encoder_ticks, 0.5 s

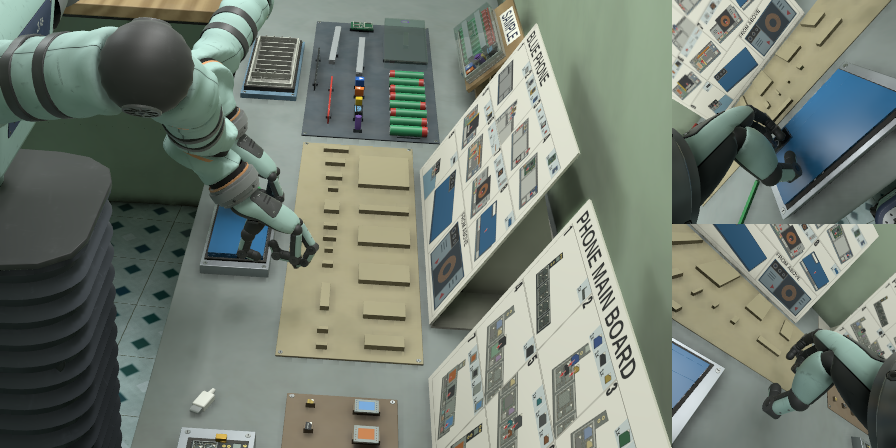R joints 114 54 -119 130 -155 77 -77, 449 -144 55, 0 0 -100, 99 -17 -1, 26, tips 13 13 90, 13 66 91, 5 37 62. L joints 90 42 -91 127 80 -100 140, 394 46 27, -14 1 -99, -99 2 14, 11, tips 14 -23 91, 14 -56 91, 5 -36 62. Torso joints 229. Base. Camera 530 -1356 853, -1 86 -52, 100 4 5
3349,2667,692,3526,290,2924,1170,26,13,13,90,13,66,91,5,37,62,3077,2529,1014,3489,2963,916,3638,11,14,-23,91,14,-56,91,5,-36,62,229,0,0,2048

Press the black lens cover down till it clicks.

3349,2667,692,3526,290,2924,1170,26,13,13,91,13,66,91,5,37,63,3075,2533,1016,3491,2959,922,3621,11,14,-23,91,14,-56,92,5,-36,62,229,0,0,2048
